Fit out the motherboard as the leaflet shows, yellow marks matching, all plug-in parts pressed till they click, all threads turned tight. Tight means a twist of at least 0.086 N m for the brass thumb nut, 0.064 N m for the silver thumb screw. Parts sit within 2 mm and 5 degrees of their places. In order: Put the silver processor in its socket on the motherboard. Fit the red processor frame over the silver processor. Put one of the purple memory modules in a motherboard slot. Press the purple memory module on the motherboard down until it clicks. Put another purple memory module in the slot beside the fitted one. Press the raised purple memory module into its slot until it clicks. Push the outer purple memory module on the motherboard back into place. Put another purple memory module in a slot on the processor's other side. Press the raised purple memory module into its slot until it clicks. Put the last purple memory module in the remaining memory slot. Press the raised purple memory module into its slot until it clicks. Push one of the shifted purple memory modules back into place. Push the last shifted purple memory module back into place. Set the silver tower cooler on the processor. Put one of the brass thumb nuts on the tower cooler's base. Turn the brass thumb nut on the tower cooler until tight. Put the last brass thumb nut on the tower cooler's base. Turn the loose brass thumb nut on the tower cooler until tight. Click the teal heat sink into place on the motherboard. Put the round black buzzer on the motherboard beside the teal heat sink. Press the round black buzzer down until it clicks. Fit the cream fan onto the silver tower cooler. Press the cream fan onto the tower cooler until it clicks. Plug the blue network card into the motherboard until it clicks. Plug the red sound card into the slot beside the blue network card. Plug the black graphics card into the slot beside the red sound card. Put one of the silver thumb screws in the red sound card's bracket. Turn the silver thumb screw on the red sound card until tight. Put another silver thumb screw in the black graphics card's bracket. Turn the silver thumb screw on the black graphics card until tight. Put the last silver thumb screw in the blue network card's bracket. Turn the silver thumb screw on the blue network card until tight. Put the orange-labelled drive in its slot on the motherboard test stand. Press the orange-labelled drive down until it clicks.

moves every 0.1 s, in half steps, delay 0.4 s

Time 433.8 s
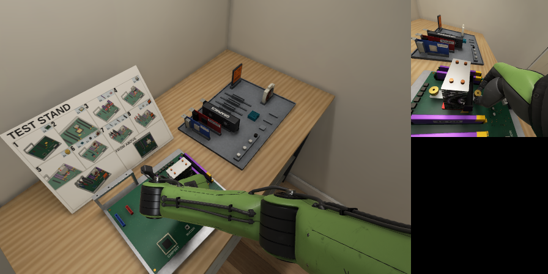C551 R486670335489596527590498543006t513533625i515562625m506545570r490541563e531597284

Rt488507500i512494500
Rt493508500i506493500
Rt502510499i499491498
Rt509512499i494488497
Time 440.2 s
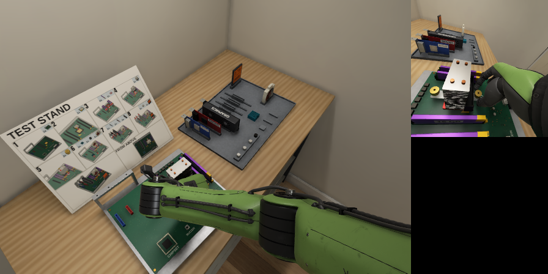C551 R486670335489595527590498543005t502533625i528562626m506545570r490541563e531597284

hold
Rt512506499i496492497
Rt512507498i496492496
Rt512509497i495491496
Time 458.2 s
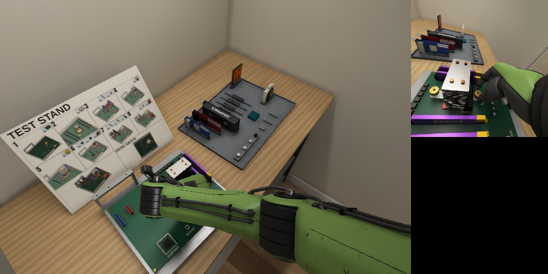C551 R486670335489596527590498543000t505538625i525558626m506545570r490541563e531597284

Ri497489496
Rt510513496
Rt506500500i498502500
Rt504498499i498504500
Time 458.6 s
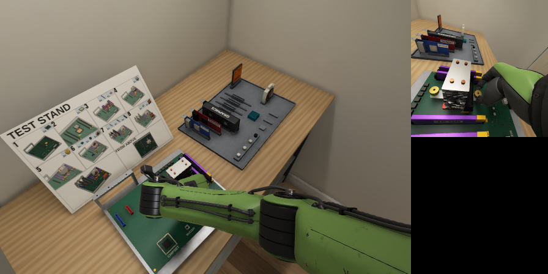C551 R486670335489596527590498543002t508536625i521560626m506545570r490541563e531597284

Rt503496499i498506500
Rt500497500i501504500
Rt494499500i506502500
Rt489503500i511498500
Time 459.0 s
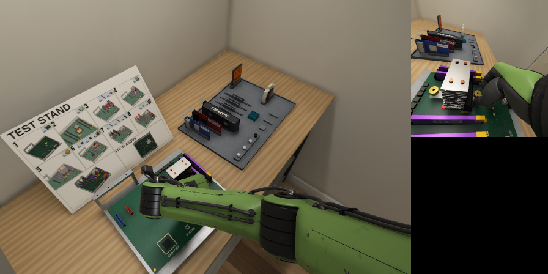C551 R486670335489596527590498543006t513532625i516561626m506545570r490541563e531597284

Rt488507500i512494500
Rt492508500i507493500
Rt500509500i500491499
Rt508511499i495488497
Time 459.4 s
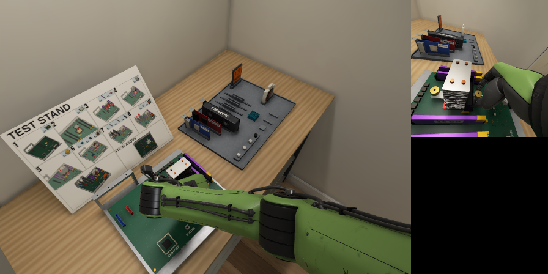C551 R486670335489595527590498543011t511530625i519566625m506545570r490541563e531597284

Rt511512498i494487496
Rt511507499i496492497
Rt511506499i496492497
Rt512507499i496492497
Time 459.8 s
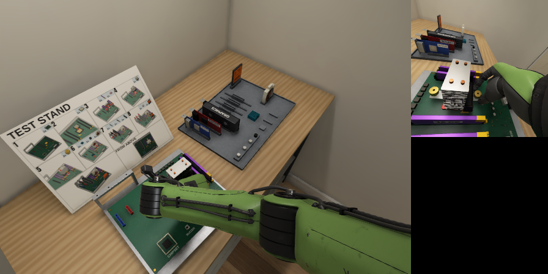C551 R486670335489596527590498543000t502538625i527557625m506545570r490541563e531597284

Rt511508498i495492496
Rt512509497i495491496
Rt512510496
Ri496489496
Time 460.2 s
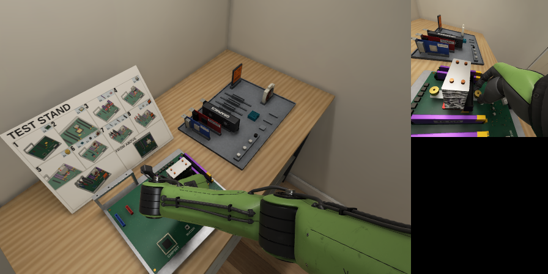C551 R486670335489596527590498543000t505538625i525558626m506545570r490541563e531597284

Rt510513496
Rt509514496
Rt504500499i499503500
Rt503497499i499506500
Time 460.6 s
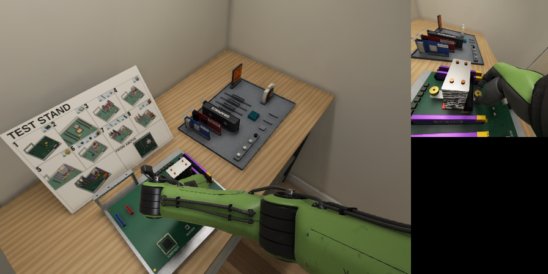C551 R486670335489596527590498543003t510534625i520560626m506545570r490541563e531597284

Rt501496499
Rt496498500i504503500
Rt490501500i509499500
Rt487505500i512495500
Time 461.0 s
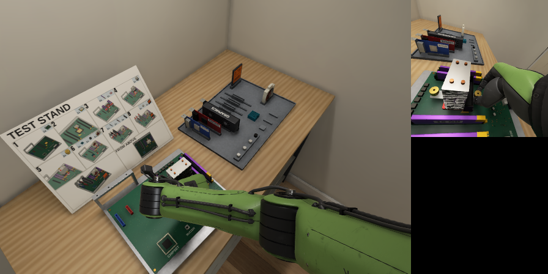C551 R486670335489595527590498543006t515532625i516562625m506545570r490541563e531597284

Rt489507500i510494500
Rt497508500i503493499
Rt506511499i497490498
Rt511512499i494487497
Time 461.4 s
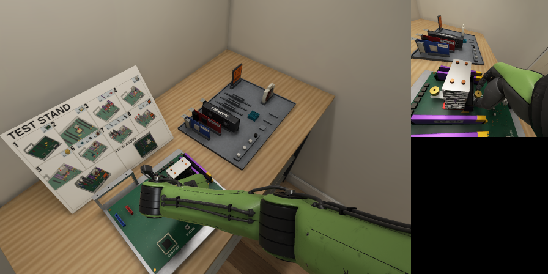C551 R486670335489595527590498543009t508530625i522565625m506545570r490541563e531597284

Rt511507500i495491498
Rt511506499
Ri495492497
Rt511507498i495491496
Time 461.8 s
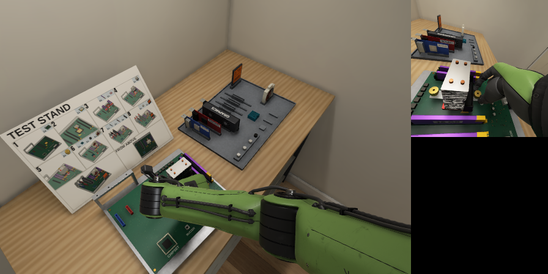C551 R486670335489596527590498543000t503539625i527557625m506545570r490541563e531597284

Rt512508498i495491496
Rt512509497i496491496
Rt512510497i496490496
Rt512512496
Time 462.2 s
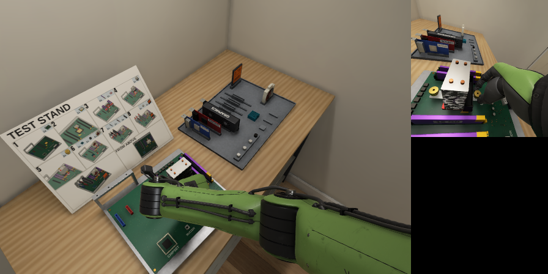C551 R486670335489596527590498543000t505538625i524558626m506545570r490541563e531597284

hold
Rt506500500i498502500
Rt504497499i499504500
Rt503496500i499506500
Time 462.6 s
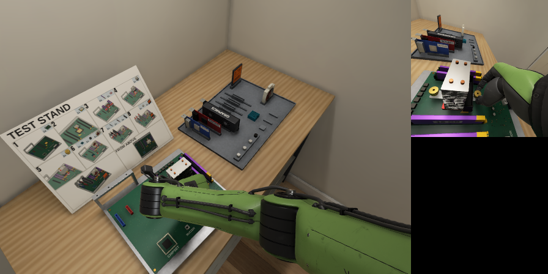C551 R486670335489596527590498543002t508535625i519560626m506545570r490541563e531597284

Rt499497500i502504500
Rt492500500i507501500
Rt488503500i511496500
Rt487507500i511494500
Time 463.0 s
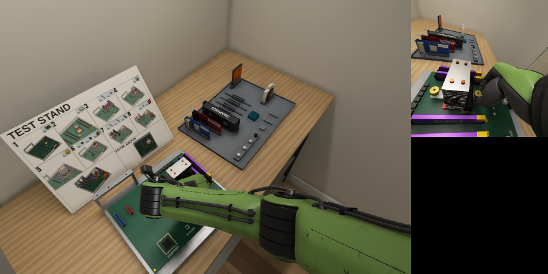C551 R486670335489595527590498543008t515532625i516563626m506545570r490541563e531597284

Rt494508500i506493500
Rt502510499i499491498
Rt509512499i494488497
Rt510511498i494487496
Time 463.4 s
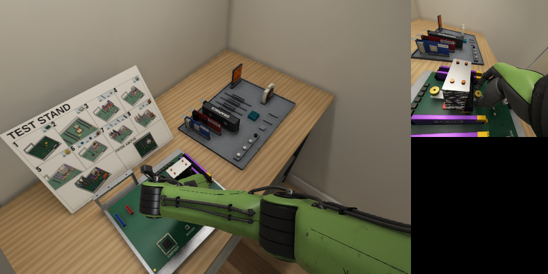C551 R486670335489595527590498543008t506532625i525564626m506545570r490541563e531597284

Rt511506500i496492498
Rt511506499i496492497
Rt512506498
Rt512507498i495491496
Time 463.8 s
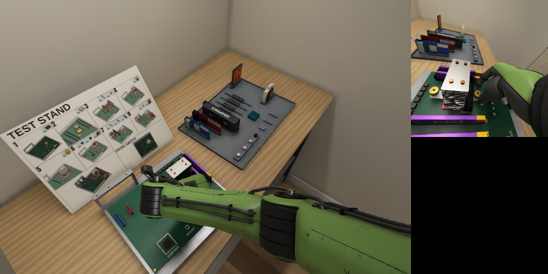C551 R486670335489596527590498543000t503540625i526557625m506545570r490541563e531597284

Rt512509497
Rt513510497i496490496
Rt512511496i497490496
Ri497489496
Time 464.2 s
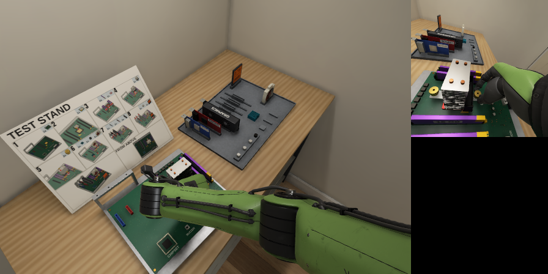C551 R486670335489596527590498543000t505538625i524558626m506545570r490541563e531597284

Rt510513496i499489496
Rt505498500i498503500
Rt504496500i499506500
Rt502496500i500506500
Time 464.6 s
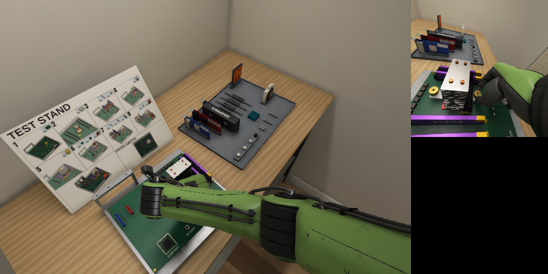C551 R486670335489596527590498543003t510534625i518560626m506545570r490541563e531597284

Rt496498500i505503500
Rt490502500i510499500
Rt487506500i512495500
Rt491508500i509493500
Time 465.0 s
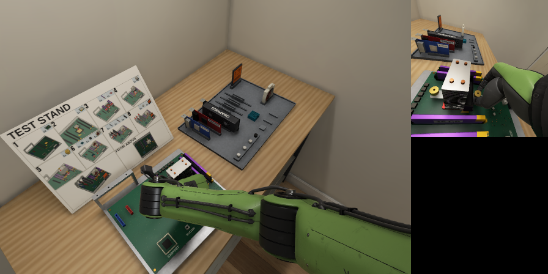C551 R486670335489595527590498543008t515531625i515564625m506545570r490541563e531597284

Rt499509499i502492499
Rt507511499i496489498
Rt510512498i493487496
Rt511507500i495492498
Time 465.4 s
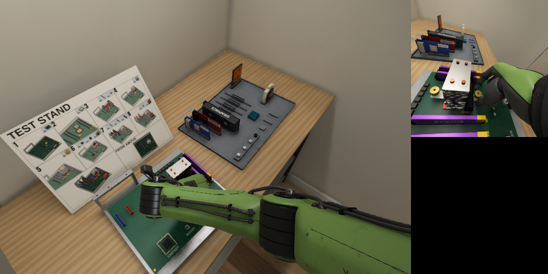C551 R486670335489595527590498543006t503533625i527563626m506545570r490541563e531597284

Rt511506499i496492497
Rt511507499
Rt511508498i496491496
Rt512509497
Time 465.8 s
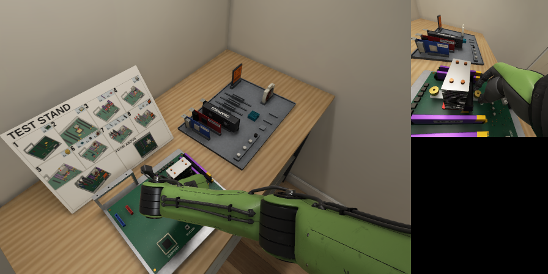C551 R486670335489596527590498543000t504540625i525557626m506545570r490541563e531597284

Ri495491496
Rt512511496i495490496
Rt512512496
hold
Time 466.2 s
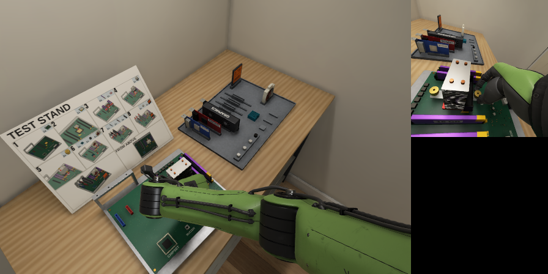C551 R486670335489596527590498543000t506537625i523559626m506545570r490541563e531597284

Rt505500500i498502500
Rt504497499i499506500
Rt503496499i499506500
Rt499497500i503504500
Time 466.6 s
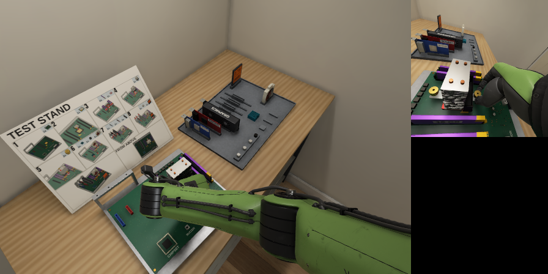C551 R486670335489596527590498543004t511534625i516560625m506545570r490541563e531597284

Rt491500500i508500500
Rt487504500i512496500
Rt488507500i511494500
Rt496508500i505493500
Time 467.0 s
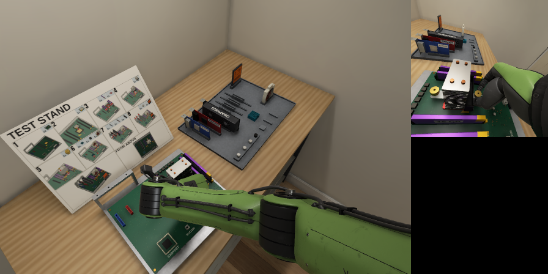C551 R486670335489596527590498543010t515530624i515565625m506545570r490541563e531597284

Rt504510499i498490498
Rt510512499i494487497
Rt511508499i494490497
Rt511507499
